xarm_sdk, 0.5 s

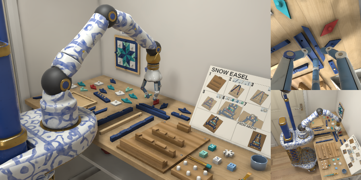R 596 -18 75, 1 0 -100, 53 -85 1, 31, tips 0 -23 147, 20 12 147, -20 11 147. Base. Camera -516 -963 696, 67 64 -37, 69 -72 0
arm.set_servo_cartesian([596.3, -17.6, 74.7, 179.6, -0.2, 32.0])
arm.set_gripper_position(185)
arm.move_thumb(0.0, -23.4, 146.7)
arm.move_index(20.4, 11.7, 146.8)
arm.move_middle(-20.4, 11.3, 146.6)
base.move(0.0, 0.0, 0.0)

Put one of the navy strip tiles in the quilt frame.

arm.set_servo_cartesian([595.3, -19.6, 29.3, 179.8, -0.6, 32.5])
arm.set_gripper_position(71)
arm.move_thumb(0.0, -13.3, 146.7)
arm.move_index(11.0, 6.1, 146.9)
arm.move_middle(-12.7, 7.5, 146.6)
